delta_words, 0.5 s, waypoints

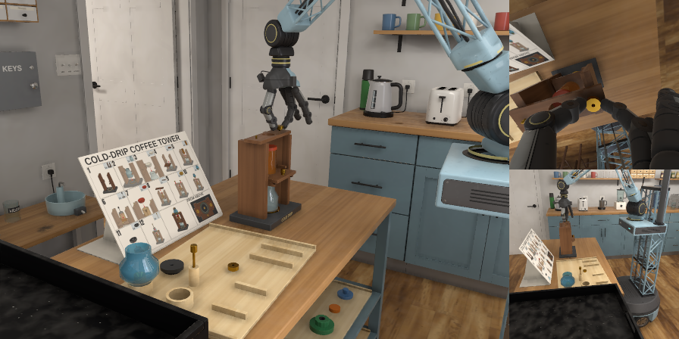R 85 259 1464, 1 100 1, 77 -1 64, 23, tips 0 -26 176, 30 113 167, 0 21 178, -30 104 171. Camera 1358, 0 28 96, 100 -1 0

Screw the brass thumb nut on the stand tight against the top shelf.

R right 2 down 1 cw 55 close 15t500505499i500499501m500496499r500500500
